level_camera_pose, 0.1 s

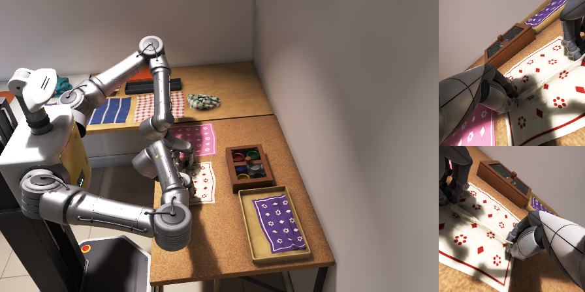R -175 1009 951, 1 100 0, 100 -1 10, 0, tips 18 46 132, 25 61 135, 6 60 134, -11 57 131. L -183 1009 1126, 1 100 0, -99 1 -10, 0, tips 18 -45 133, 24 -60 135, 7 -59 135, -12 -55 131. Base. Camera 1805, -2 63 78, 100 4 0
R456752488501600500600499510000t500500500i500500500m500500500r500500500 L454752531501600500401501490000t500500500i500500500m500500500r500500500 B500500500

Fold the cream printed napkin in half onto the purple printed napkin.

R456750488501600500599499510000t500503499i499495498m500499500 L454750532501600500401501490000t500495498i500505499m500502499r500499500
